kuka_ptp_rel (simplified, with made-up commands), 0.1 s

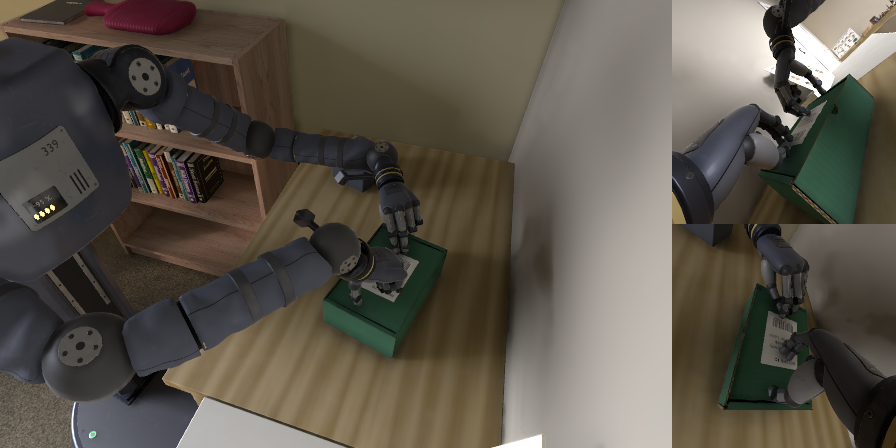R joints 75 -7 -82 56 75 -55 -4, 570 192 872, -1 -4 -100, 42 91 -4, 52, tips 15 14 124, 24 83 125, 6 79 125, -10 40 66, -22 39 60. L joints 17 41 -2 75 117 -64 -91, 577 322 866, 49 -50 -72, -31 67 -68, 0, tips 15 -46 120, 24 -58 125, 6 -59 126, -10 -40 66, -22 -40 59. Torso joints 661. Base. Camera 718 -240 1505, -32 63 -71, 89 45 -1

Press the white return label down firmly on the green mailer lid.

R: PTP_REL {A1 -0.29, A2 -0.10, A3 -0.09, A4 -0.20, A5 -0.17, A6 0.24, A7 -0.09}
R: GRIP(55.4)
L: PTP_REL {A1 0.07, A2 0.55, A3 0.17, A4 1.14, A5 -0.08, A6 0.19, A7 1.33}
L: GRIP(44.0)
